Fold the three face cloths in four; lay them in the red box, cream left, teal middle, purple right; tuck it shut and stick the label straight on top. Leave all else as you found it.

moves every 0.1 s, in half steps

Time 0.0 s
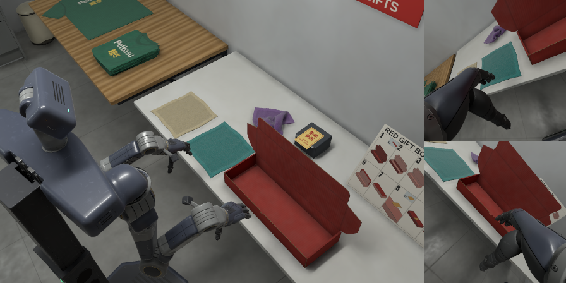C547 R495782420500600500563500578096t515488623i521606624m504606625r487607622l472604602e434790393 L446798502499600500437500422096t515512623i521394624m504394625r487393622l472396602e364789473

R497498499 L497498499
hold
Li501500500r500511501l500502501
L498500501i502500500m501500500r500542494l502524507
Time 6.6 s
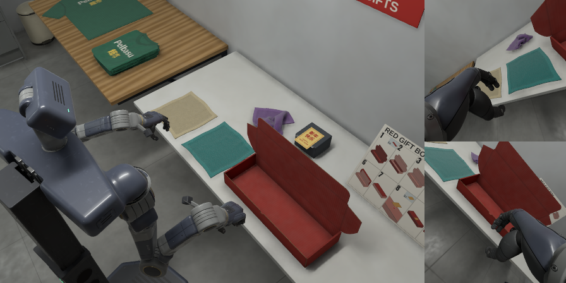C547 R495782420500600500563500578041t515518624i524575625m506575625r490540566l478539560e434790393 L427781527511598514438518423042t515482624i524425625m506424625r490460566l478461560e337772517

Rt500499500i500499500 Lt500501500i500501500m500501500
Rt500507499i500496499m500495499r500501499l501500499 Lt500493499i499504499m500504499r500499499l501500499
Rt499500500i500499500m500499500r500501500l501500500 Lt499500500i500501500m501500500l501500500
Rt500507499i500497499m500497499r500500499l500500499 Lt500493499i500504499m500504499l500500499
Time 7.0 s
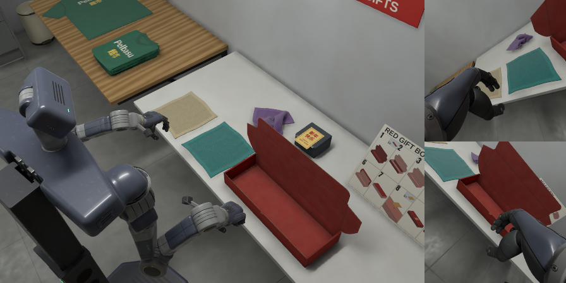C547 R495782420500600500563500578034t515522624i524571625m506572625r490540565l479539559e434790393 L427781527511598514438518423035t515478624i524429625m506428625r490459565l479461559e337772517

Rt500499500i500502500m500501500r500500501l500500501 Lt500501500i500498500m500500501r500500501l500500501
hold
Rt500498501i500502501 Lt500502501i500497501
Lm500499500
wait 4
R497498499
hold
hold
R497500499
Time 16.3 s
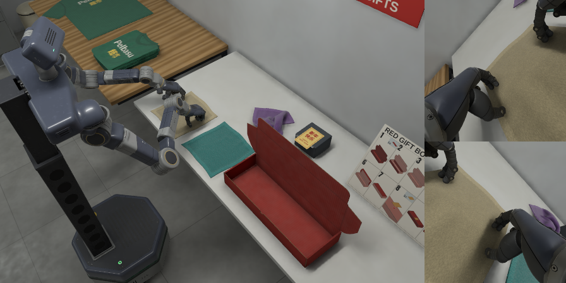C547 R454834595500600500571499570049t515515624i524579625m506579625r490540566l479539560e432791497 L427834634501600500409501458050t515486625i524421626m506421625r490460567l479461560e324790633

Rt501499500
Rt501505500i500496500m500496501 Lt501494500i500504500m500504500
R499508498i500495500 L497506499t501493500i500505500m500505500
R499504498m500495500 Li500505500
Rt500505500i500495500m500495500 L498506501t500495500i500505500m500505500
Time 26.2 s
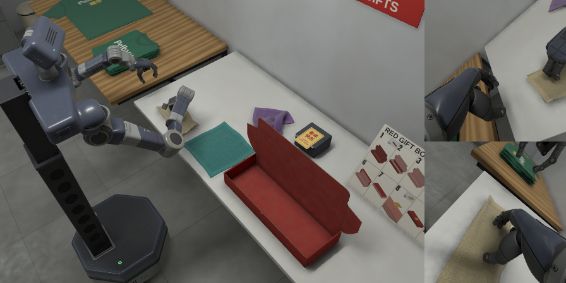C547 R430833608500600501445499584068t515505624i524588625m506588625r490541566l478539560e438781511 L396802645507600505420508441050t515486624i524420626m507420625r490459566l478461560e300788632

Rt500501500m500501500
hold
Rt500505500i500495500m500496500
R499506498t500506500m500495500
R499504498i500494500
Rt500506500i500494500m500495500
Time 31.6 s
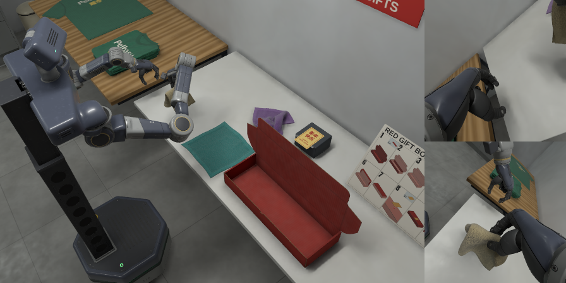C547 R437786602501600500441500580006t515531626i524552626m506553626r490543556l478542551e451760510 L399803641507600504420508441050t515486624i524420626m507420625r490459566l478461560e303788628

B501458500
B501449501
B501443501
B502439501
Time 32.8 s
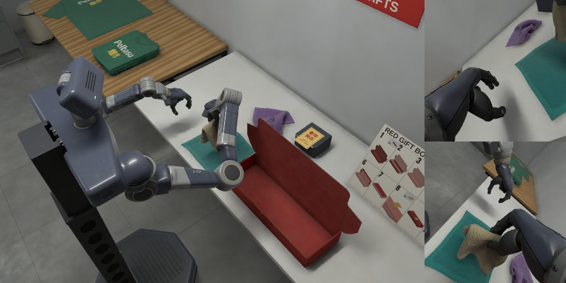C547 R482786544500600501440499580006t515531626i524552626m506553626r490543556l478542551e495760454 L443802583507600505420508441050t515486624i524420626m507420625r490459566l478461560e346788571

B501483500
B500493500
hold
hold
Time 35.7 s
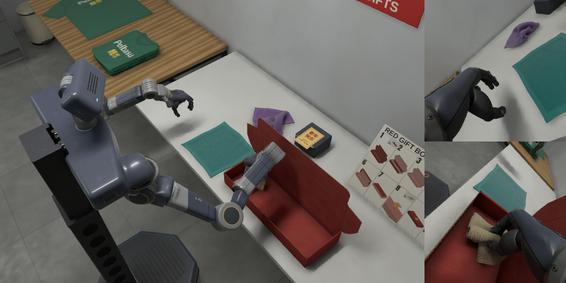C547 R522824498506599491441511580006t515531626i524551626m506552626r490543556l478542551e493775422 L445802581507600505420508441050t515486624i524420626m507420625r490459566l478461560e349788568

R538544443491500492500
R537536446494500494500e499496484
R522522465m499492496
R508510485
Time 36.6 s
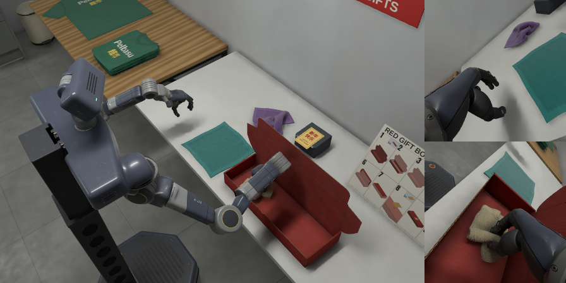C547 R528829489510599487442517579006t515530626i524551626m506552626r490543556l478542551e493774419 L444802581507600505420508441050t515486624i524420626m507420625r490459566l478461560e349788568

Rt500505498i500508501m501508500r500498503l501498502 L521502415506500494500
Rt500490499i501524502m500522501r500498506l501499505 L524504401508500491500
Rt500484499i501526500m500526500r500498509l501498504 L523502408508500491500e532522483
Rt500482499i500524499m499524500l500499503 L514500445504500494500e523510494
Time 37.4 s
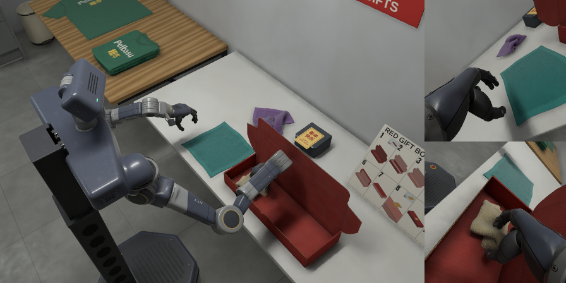C547 R529824489510599486442517579058t515514624i522586623m506587624r490540566l478540557e494773418 L450804560514599510421517441050t515486624i524420626m507420625r490459566l478461560e356795563

R494426502500502500500i500504501m500496501
R484430508502512499500i501492502m500492501l500500501e508476487
R471438514506524500500i501488502m500492501
R459456522510538499500i501490501
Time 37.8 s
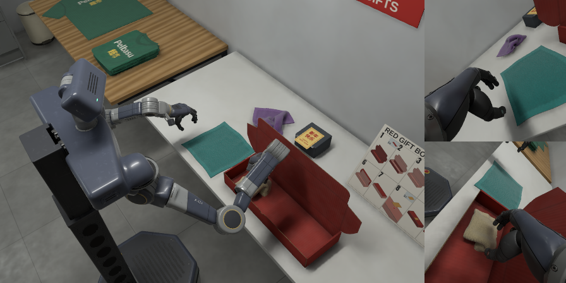C547 R525809491509599488449516585054t515514625i523584625m506581625r490540566l478540559e495769414 L450803560514599510421517441050t515486624i524420626m507420625r490459566l478461560e356794563

R449474529512548498500l501499501
R445484531514552498500
R444490529514554498500
R446492528513554500500i500499500
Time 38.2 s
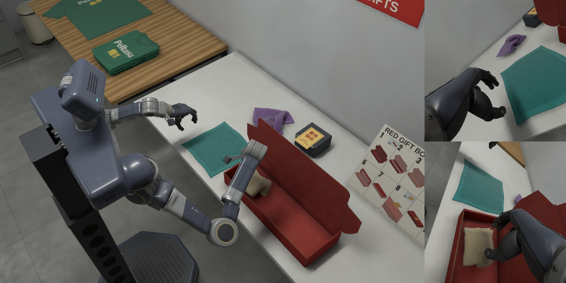C547 R514805497508600494486507599050t515514625i524580625m506579625r490540566l479539560e488777408 L450803560514599510421517441050t515486624i524420626m507420625r490459566l478461560e356794563

R446494528513554500500e474532492
R446494528514554498500
R446496528514554498500
R446496528513554500500
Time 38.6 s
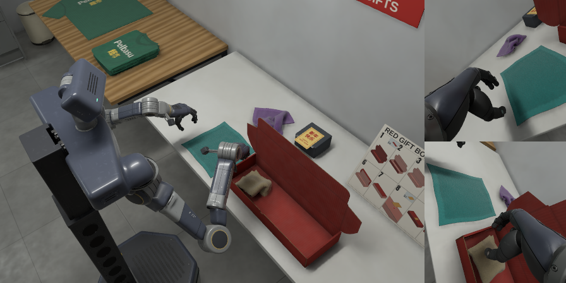C547 R502804504508600501527497596050t515514625i524579625m506579625r490540566l479539560e482785408 L450803560514599510421517441050t515486624i524420626m507420625r490459566l478461560e356795563

R447496530513552500500
R447496530514554498500
R447498530514554498500
R445498531514554498500
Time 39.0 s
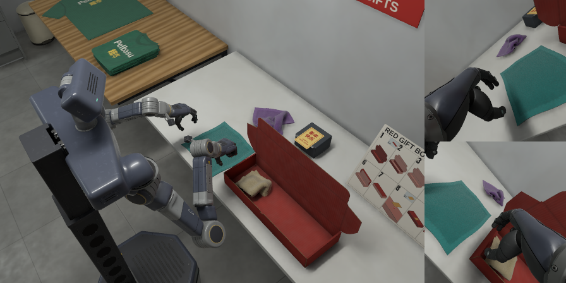C547 R491804511511599508563487577050t515514625i524579625m506579625r490540566l479539560e477794418 L450803560514599510421517441050t515486624i524420626m507420625r490459566l478461560e357794563

R446498528511550496500
R466498518508532498500
hold
hold
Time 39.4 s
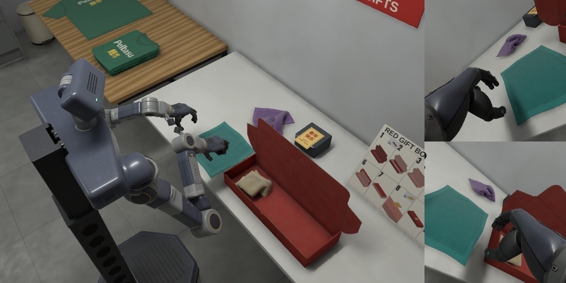C547 R483803516514598511579482558050t515514625i524579625m506579625r490540566l479539560e474797429 L450803561514599510421517441050t515486624i524420626m507420625r490459566l478461560e357794563

hold
hold
hold
R498500501e507494502 L496500501
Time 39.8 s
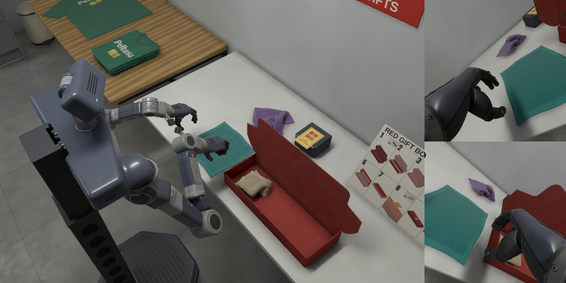C547 R484803515514598511579482559050t515514625i524579625m506579625r490540566l479539560e474797429 L450803560514599510421517441050t515486624i524420626m507420625r490459566l478461560e356795563

R498500501
hold
hold
R520530523496494506500 L528530516497508505500
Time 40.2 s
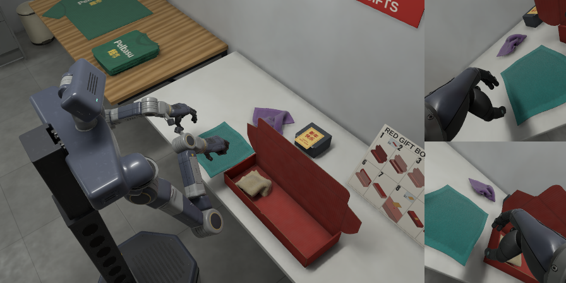C547 R483803516514598511579482559050t515514625i524579625m506579625r490540566l479539560e475796429 L450803561514599510421517441050t515486624i524420626m507420625r490459566l478461560e356795563

R541562548490490509500 L557562534493516511500
R550572557489488512500 L568574541492518513500
R550574557491486511500e518482523 L568574541494518513500e539476529
R547576552493488511500e518482523 L563574538493518511500
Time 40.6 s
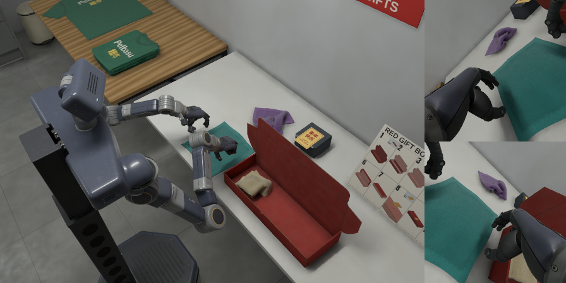C547 R493819527505600503574494567050t515514625i524579625m506579625r490540566l479539560e478794433 L463819569505600504413506451050t515485624i524420626m507420625r490459566l478461560e363791568

R537574543493490511500 L553572533492516509500
R521556525 L532556519497510505500
R507536508500498500500 L510538505
R500526500 L499526498
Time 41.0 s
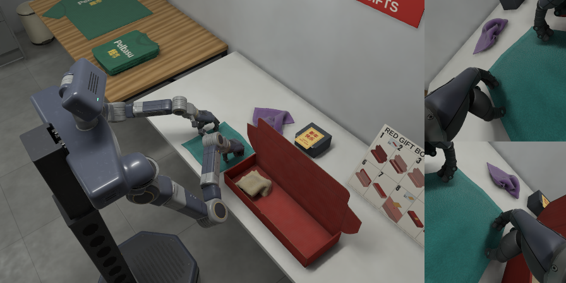C547 R499832533500600499571500570050t515514625i524579625m506579625r490540566l479539560e479793437 L471832574500600500409500458050t515485624i524420626m507420625r490459566l478461560e369789569

R497520499 L497520497
R499512498 L499512498500500500500
hold
hold
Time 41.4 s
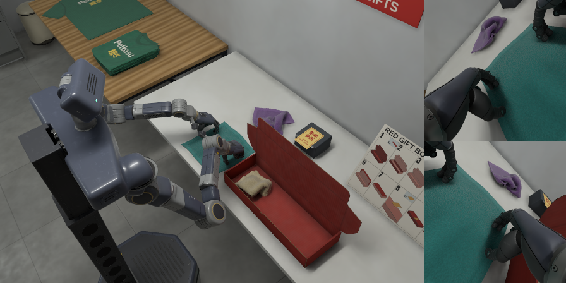C547 R499834534501600500571499570050t515514625i524579625m506579625r490540566l479539560e478794436 L471834573500600500409500459050t515486624i524420625m507420625r490459566l478461560e369790568

Rt500505500i500495500m500495500 Lt500495500i500505500m500505500
R499504498 L499504498
Li500505500
R499504498t500505499i500496500m500495500 Lt500496500i500506500m500505500
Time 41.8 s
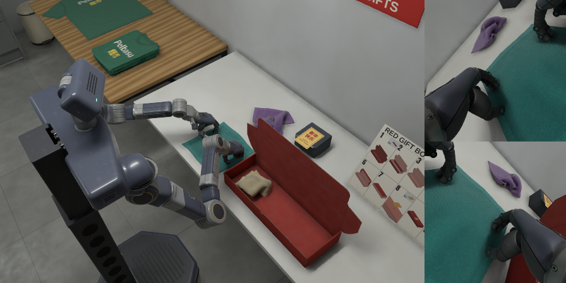C547 R499834534500600500571500570043t515517625i524575625m506575625r490540566l479539560e478794436 L471834573500600500409500459043t515483624i524425626m507425625r490459566l478461560e369790568

Ri500496500 Lt500496500
Rt500505500i500496500m500496500 Lt500496500i500506500m500505500
Ri500496500m500496500 Lt500495500i500506500m500505500
Rt500504500i500496500m500496500 Lt500495500i500506500
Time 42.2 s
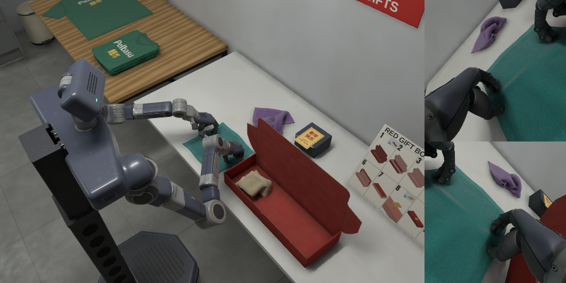C547 R499834534501600500571499570035t515520624i524570625m506570625r490540566l479539560e478794436 L471834573500600500409500459034t515479625i524431626m507430625r490459566l478461560e369790568

Rt500505500i500496500m500496500 Lt500495500i500506500m500504501
Ri500496500m500496500 L498504501t500495500i499506500m500504501
Rt501505500i500496500m500496500 Lt500494500i499507500m500505500
Rt501505500i500496500m500496500 Lt500494500i499507500m500506500
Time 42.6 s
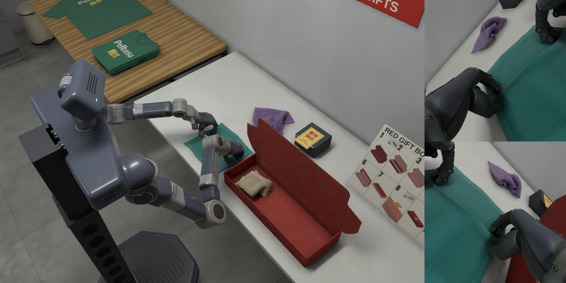C547 R499834534501600500571499570026t515524624i524566625m506565625r490540566l479539560e478794436 L471834573500600500409500459023t515474625i524437626m507436625r490459566l478461560e369790568

Rt501505500i500496500m500496500 Lt500494500i500507500m500506500
Rt500505500i500495500m500496500 Lt500494500i500508499m500505500
Rt500505500i500495500m500496500 Lt500494500i500508499m500506500
R499502498t500505500i500495500m500496500 L497502499t500493500i500508499m499506500
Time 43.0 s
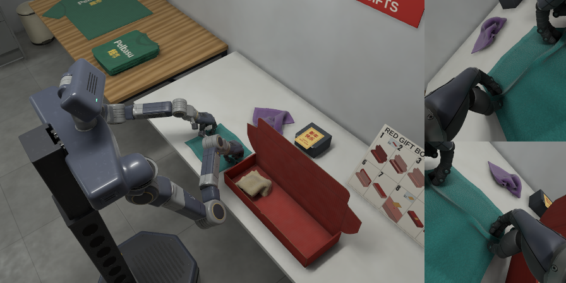C547 R498834534500600500571499570017t515529625i524561626m506561625r490540566l479539560e478794436 L471834573500600500409500459011t515469625i524444626m507442626r490459566l478461560e369790568

R501492496t500505500i499495500m500496500 L497492499t500493499i499507499m499506500
R501476497500500500500t500505500i499494500m500496500 L498478501t500492499i499507499m500506500
R497456503t500505500i500494500m500496500 L495456504t500493499i499506498m500506499
R492442507501498497500t500505500i500494500m500495500e521478512 L491440505501498497500t501493499m500506499e495480518
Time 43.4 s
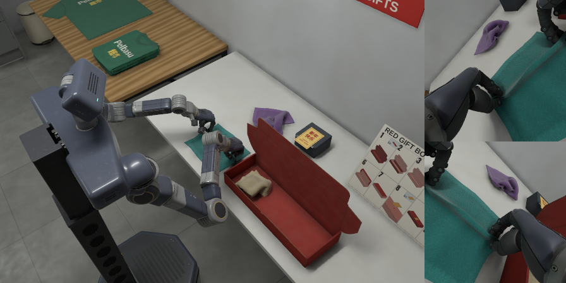C547 R498827534501600500571499570006t515534625i524555626m506556625r490540566l479539560e479793437 L471827574500600500409500458002t514466625i524450626m507447626r490459566l478461560e369789570

R490436509503498497500t500506500i500494500m500495500e524474515 L488434508503498495500t501494498i499503499m500503498e494478519
R492434513503498497500t500506500i500494499m500495500 L489432512503498495500t501488497i498505499m499506497r500500499l501500499e495478518
R497430518503498497500t500508499i500493498m500494499 L495430516501498496500t502483494i497508497m499508495r500500497l501500497e502474520
R505426522503498497500t500504499m500493499 L502428520501498496500t502481494i497509497m499509496e510470524
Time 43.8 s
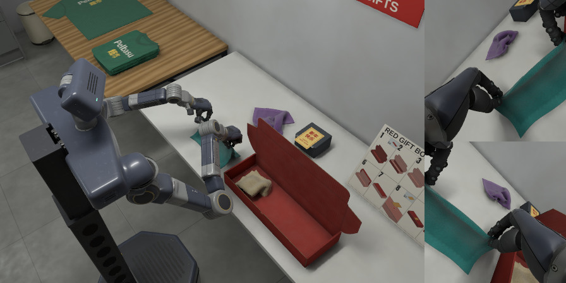C547 R498812538503600503570496571002t515535626i525551626m507553627r490540566l479539560e484786441 L469812578504600502410504457000t514465625i524451625m506448626r490459564l479461558e368784574

R511426528503498497500t500506498i499496499m500495499 L508428525503498497500r500500497e517466526
R516434529503498497500t501513496i497496498m499495497r500500499l500500499 L513432525503498497500r500500497l501499497e520464523
R509458516t501519495i497494498m499494496r500500497l500500497 L508458516i498508497
R501486504502500499500t502523493i497492497m499492495 Lr500500497
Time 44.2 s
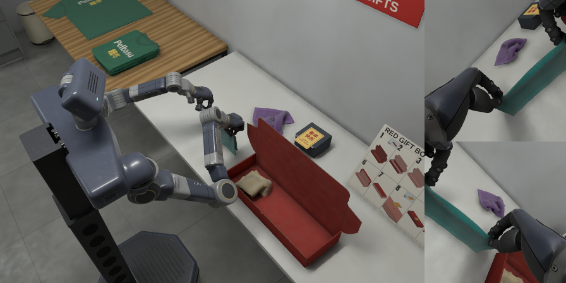C547 R500801543505600504569493572001t515536626i525551626m507553627r490540564l479539558e489779448 L471801582506600503411507456000t515465625i524451625m507448626r490459561l479460555e371777578

Rr500500497 L499498498r500499497l500500498
R499500496r500500497l501501498 Ll500500498
Rr500500497l501501498 Lt502481494i497508497r500499497l500500498
Rr500500497l501501498 Lm499509496l500499498
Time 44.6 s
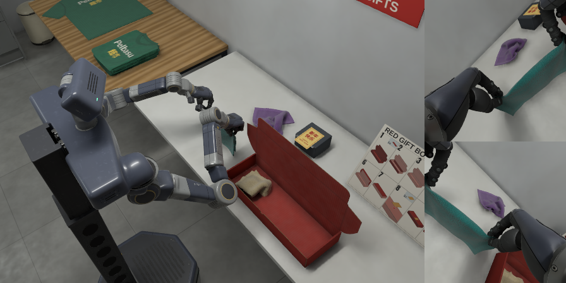C547 R500801543505600505569493572001t515536626i525551626m507553627r490540561l479540555e488779448 L472801582506600503411507456000t515465625i524451625m507448626r490459558l479460552e371777578

Rr500500497l500500498
R501500496l500500498 Lm499509495r499499499
Rr500501497l500500498 Ll500499499
Rl500501498
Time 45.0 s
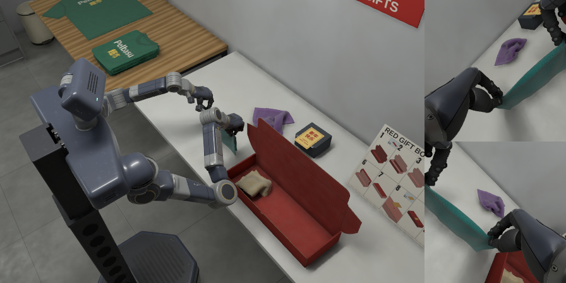C547 R500801543505600505569493572001t515536626i525551626m507553627r490540558l479540553e488779447 L472801582506600503411507456000t515465625i524451625m507448626r490458556l478459551e371777578

Lr500499499
Rr499501499l500501499
Rl500501499
R497506497r500501499 L497506497
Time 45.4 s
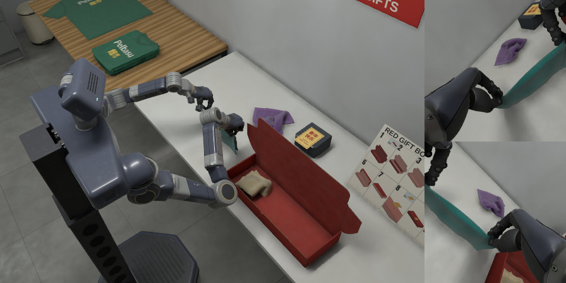C547 R500801543505600505569493572001t515536626i525551626m507553627r490541557l478542551e488779447 L472801582506600503411507456000t515465625i524451625m507448626r490457556l478458550e371777578

R489536491498500501500r500502499 L489536491
R477562482497500503500 L477562482499500503500
R464568474 L464568474497500505500e466538473
R458562468499500503500 L455562466e459536471
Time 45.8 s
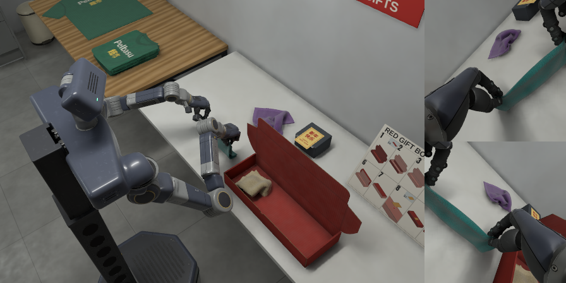C547 R494814539503600503569495572001t515536626i525551626m507553627r490543556l478542551e484786443 L466814578504600502411504456000t515465625i524451625m507448626r490457556l478458550e366784574

R452556463495500504500 L452556463497500505500
R450552462495500504500e474530471 L451552461498500507500
R452548463497498503500 L452548463497500505500
R455542466497498503500i496491496 L455542466
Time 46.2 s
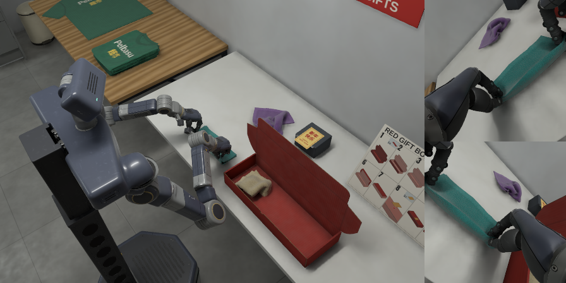C547 R484826531500600501569499573001t515536626i525551626m507553627r490543556l478542551e477794436 L455825570500600500410501456000t515465625i524451625m507448626r490457556l478458550e356792566

R458536468 L458536469
R463530472 L463528472
R478516484 L480516483
Rm499490495 L494504494
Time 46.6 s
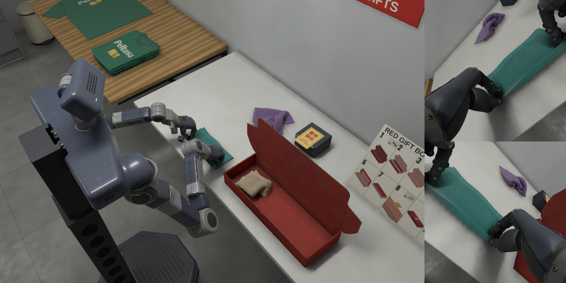C547 R477831526500600500569500573001t515537626i524551626m507553626r490543556l478542551e471799431 L449831565501600500410501456000t515465625i524451625m507448626r490457556l478458550e348796558

hold
hold
Rm498490495
hold
hold
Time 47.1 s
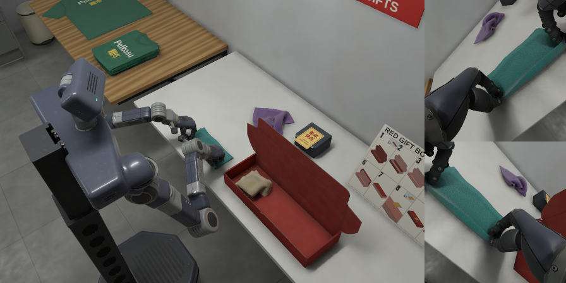C547 R478831526500600500569500573000t514537626i524551626m507553626r490543556l478542551e471799431 L449831565500600500410500456000t515465625i524451625m507448626r490457556l478458550e348796558

R499498498
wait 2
Rt502520494i498491497m499491496
Rt501506498i501503501m499503499r500499502l500499501 Lt501492496i500497500m499499498r500501502l500501501
Rt500483500i502526502m500519500r500498506l501498506 Lt500509499i501483502m499485500r500501504l501502505
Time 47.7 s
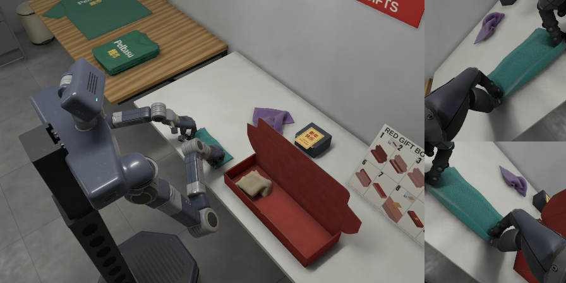C547 R478831526500600500569500573002t515537626i524553627m507555626r490542557l478541551e471799431 L449831565500600500410500456002t515465625i524450626m507447626r490458557l478459551e348796558

Rt501471499i502533500m499530500r500497507 Lt500520499i500471500m499475499r500502508l500501506
Rt501470500i500528499m499526500r500499507l500499504 Lt500523500i501472499m500477500r500501505l500501505
Rt500480498i498514497m499519498l500500502 Lt500515500i499483498m500485499
Ri498508498r500500502l500500502 Lm500494500r500500502l500500502
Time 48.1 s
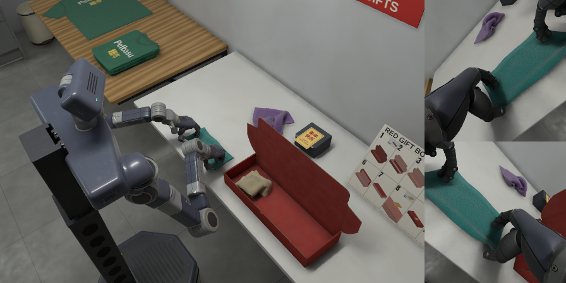C547 R478831526500600500569500573062t515507625i524584626m506585625r490540565l478540557e471799431 L449831565500600500410500456049t515486624i524421625m506422625r490459563l478460557e348796558

Rm500505499r500500502 Ll501500502
Lr500500502
Rl500500501 Lr500500502
Ll500500501
Lr500501501
R499492498l501499501 L499492498
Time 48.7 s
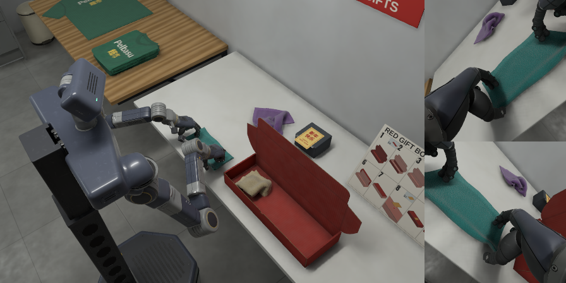C547 R478831526500600500569500573068t515505624i524588625m506588625r490540566l478540559e471799431 L449831565500600500410500456050t515486624i524421625m506421625r490459566l478460559e348796558

R499466498e518488509 L497468499e507488521
R498442501e527480518 L497442499
R495432504500492500500e530474522 L497422503
R494434508500480500500e533472518 L493418511502498499500
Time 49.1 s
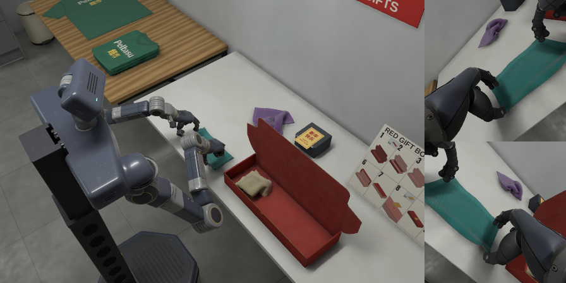C547 R477820527500600500567500574068t515505624i524588625m506588625r490540566l479539560e476795434 L449819566500600500410500455050t515486624i524421625m506421625r490460566l478460559e350792564

R491448518500464500500e533470512 L489432523502496499500
R485464526500450500500e532470508 L485448530501494497500
R484476528500444500500e529470505 L482462533501492497500
R486484528502442499500e525472506 L482472533501492497500
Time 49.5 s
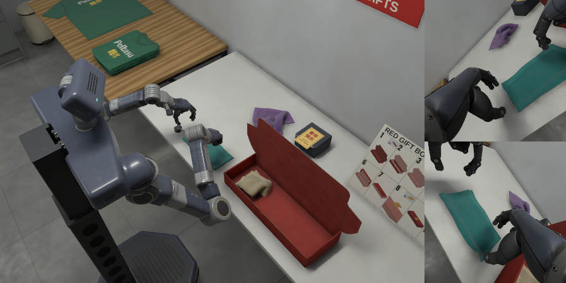C547 R475811532500600499538500593068t515505624i524588625m506588625r490540566l479539560e483789437 L446807572502600501413502451050t515486624i524421625m506421625r490460566l478460559e350788568

R486486528503442501500e524472509 L483480533503494497500
R485490526501444502500 L483484533503494497500
R485492526500444500500 L483486533501492497500
R486494528502444499500 L483490533501492497500
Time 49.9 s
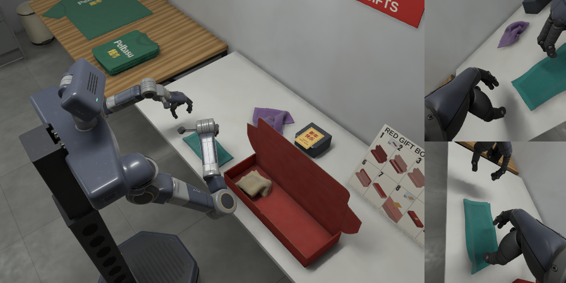C547 R472809539500600499494501600068t515505624i524588625m506588625r490540566l479539560e488782440 L442803580504600503415505447050t515486624i524421625m506421625r490460566l478460559e347787568

R486494528503444501500 L482492533503494497500
R485496526500442500500 L482494533503494497500
R486496528500442500500 L482496533501492496500
R485498526502448499500 L485496530501492497500
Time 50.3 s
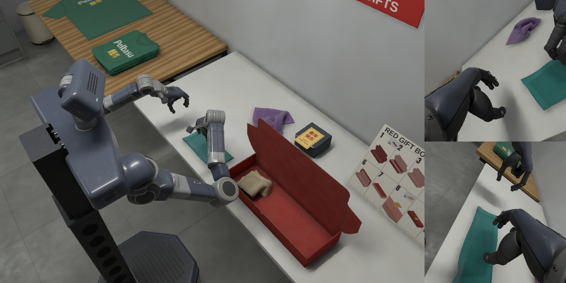C547 R469808545500600500452500588068t515505624i524588625m506588625r490540566l479539560e490776450 L439802588506600504419508442050t515486624i524421625m506421625r490460566l478460559e343787566

R490498514502470499500 L491496518
hold
L499498496502500499500
hold
